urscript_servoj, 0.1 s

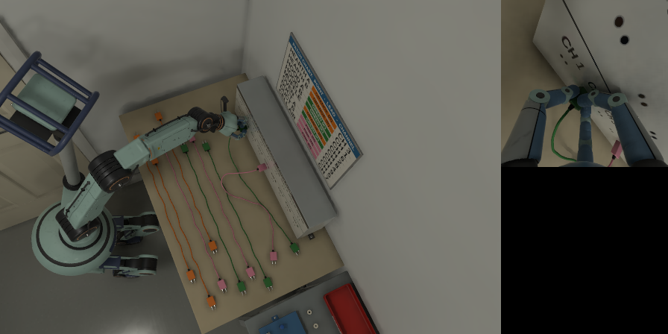R joints -37 15 81 -31 32 91, 608 357 77, 65 27 -71, 66 -66 36, 12, tips 0 -18 145, -3 -2 134, -17 12 145. Torso joints 5. Base. Camera 496 -347 1478, 9 35 -93, 100 -4 8
servoj([-0.6494, 0.2606, 1.4057, -0.5458, 0.5558, 1.5850])
rq_move(234)
set_thumb([0.000, -0.018, 0.145])
set_index([-0.003, -0.002, 0.134])
set_middle([-0.017, 0.012, 0.145])
set_torso([0.005])
set_base([0.000, 0.000, 0.0000])

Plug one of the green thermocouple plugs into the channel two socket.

servoj([-0.6451, 0.2729, 1.3978, -0.5459, 0.5440, 1.5810])
rq_move(246)
set_thumb([0.000, 0.001, 0.134])
set_index([-0.009, -0.005, 0.129])
set_middle([0.009, -0.004, 0.128])
set_base([0.000, 0.000, -0.0002])
